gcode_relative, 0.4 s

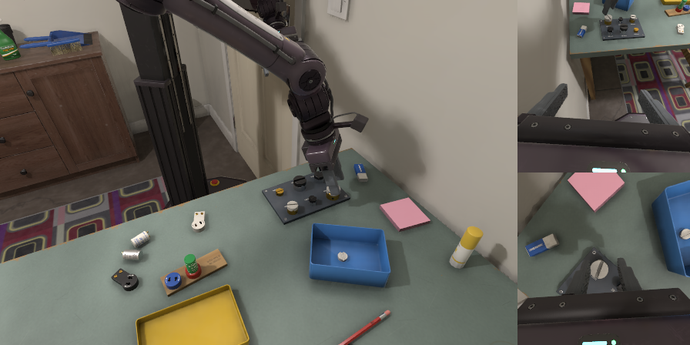R 519 -348 62, 36 -3 -93, -9 -100 0, 41. L 327 13 175, 38 -65 -66, -88 -47 -4, 110. Camera 512 -910 548, -23 73 -64, 96 26 -5

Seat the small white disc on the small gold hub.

T1 G91 G1 X10.3 Y-78.4 Z12.1 A0.1 B0.6 C1.5 S26.9
T2 G91 G1 X0.0 Y-0.5 Z0.0
